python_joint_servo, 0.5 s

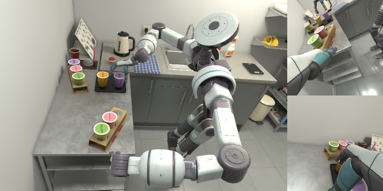R joints 104 54 -95 133 39 -79 110, 623 -117 1091, 19 26 -95, 94 -34 10, 112, tips 21 -8 153, 30 124 154, 6 124 154. L joints 35 89 -30 94 117 -68 -75, 518 608 990, -4 13 -99, -33 94 14, 35, tips 73 -128 92, 37 -177 120, 6 -190 126. Torso joints 522. Base. Camera 502 1147 1978, -6 -77 -63, -99 -4 14
right.servo_j([1.821, 0.950, -1.653, 2.325, 0.674, -1.383, 1.923])
right.gripper.move(0.112)
right.move_thumb(0.021, -0.008, 0.153)
right.move_index(0.030, 0.124, 0.154)
right.move_middle(0.006, 0.124, 0.154)
left.servo_j([0.610, 1.557, -0.529, 1.634, 2.046, -1.186, -1.315])
left.gripper.move(0.035)
left.move_thumb(0.073, -0.128, 0.092)
left.move_index(0.037, -0.177, 0.120)
left.move_middle(0.006, -0.190, 0.126)
torso.move(0.522)
base.move(0.000, 0.000, 0.000)

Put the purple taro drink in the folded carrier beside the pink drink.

right.servo_j([1.822, 1.194, -1.679, 2.320, 0.686, -1.182, 1.756])
right.move_thumb(0.021, -0.009, 0.154)
right.move_middle(0.006, 0.125, 0.154)
left.servo_j([0.613, 1.555, -0.526, 1.632, 2.042, -1.192, -1.313])
left.gripper.move(0.036)
left.move_thumb(0.072, -0.128, 0.092)
left.move_index(0.037, -0.177, 0.119)
left.move_middle(0.006, -0.190, 0.125)
